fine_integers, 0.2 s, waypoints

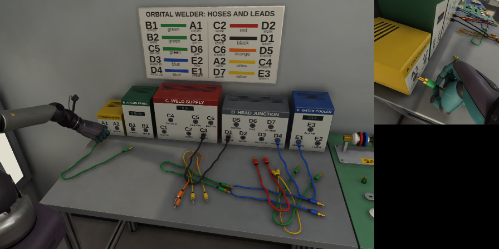R 699 89 21, 43 0 -90, -1 -100 0, 0, tips 17 35 106, 19 55 108, 7 44 66, -10 42 59, -22 41 53. Base. Camera -316 -541 761, 83 19 -53, 20 -98 -5
69864,8936,2069,30619,-178,6995,0,1746,3548,10642,1869,5465,10816,679,4445,6558,-974,4217,5852,-2153,4129,5271,0,0,0

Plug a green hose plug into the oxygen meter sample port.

70021,9179,2268,30604,-160,6943,0,1730,3939,10443,1926,5109,10597,678,4451,6580,-985,4223,5793,-2120,4131,5270,6,-96,-5
